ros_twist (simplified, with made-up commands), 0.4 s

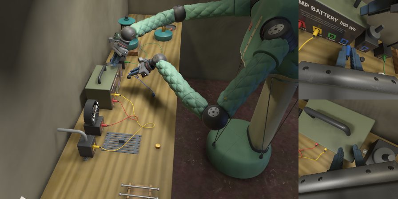R 989 175 190, 43 37 -82, 65 -76 0, 26. L 867 196 144, 82 -12 -56, 4 -97 26, 12. Base. Camera 607 1473 1037, 9 -75 -65, -99 -12 0

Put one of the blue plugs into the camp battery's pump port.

right_twist: {linear: {x: 0.002, y: 0.003, z: -0.048}, angular: {x: 0.00, y: 0.01, z: 0.00}}
right_gripper: {position: 0.026}
left_twist: {linear: {x: 0.078, y: -0.017, z: -0.174}, angular: {x: -0.02, y: -0.02, z: -0.04}}
left_gripper: {position: 0.000}
cmd_vel: {linear: {x: 0.000, y: 0.000}, angular: {z: 0.000}}
